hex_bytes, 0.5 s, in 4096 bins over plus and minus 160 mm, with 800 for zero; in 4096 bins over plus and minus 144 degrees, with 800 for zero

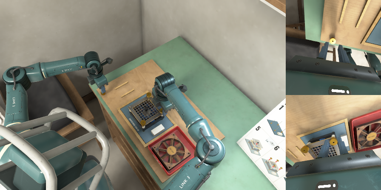R 60 943 526, 0 100 -1, 49 0 -87, 29. L -235 979 675, 1 100 1, 57 0 -82, 31. Base. Camera 1854, -2 84 54, 100 3 0

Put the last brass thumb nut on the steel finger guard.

8007FF8007FC7FF46FBD6800800800800800800B74800800800
